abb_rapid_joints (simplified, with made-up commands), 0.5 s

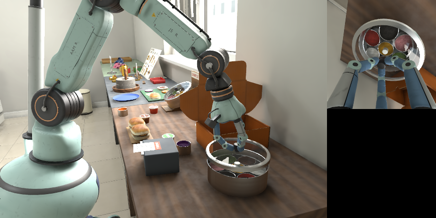R joints 44 17 106 17 34 -133, 375 -361 115, 22 -17 -96, 22 97 -12, 16, tips 0 -15 147, 14 8 146, -15 8 146. Torso joints 167. Base. Camera -127 -826 444, 47 83 -30, 86 -51 -5
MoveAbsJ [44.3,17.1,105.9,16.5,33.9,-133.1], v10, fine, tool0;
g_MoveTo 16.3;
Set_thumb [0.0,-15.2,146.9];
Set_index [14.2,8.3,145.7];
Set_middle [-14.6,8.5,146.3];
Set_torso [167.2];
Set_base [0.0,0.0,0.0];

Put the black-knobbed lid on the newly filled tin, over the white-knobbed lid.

MoveAbsJ [43.2,18.6,108.1,15.5,28.3,-132.3], v50, fine, tool0;
g_MoveTo 1.6;
Set_thumb [0.0,-1.8,140.4];
Set_index [-0.8,-1.7,136.7];
Set_middle [0.6,-2.6,136.6];
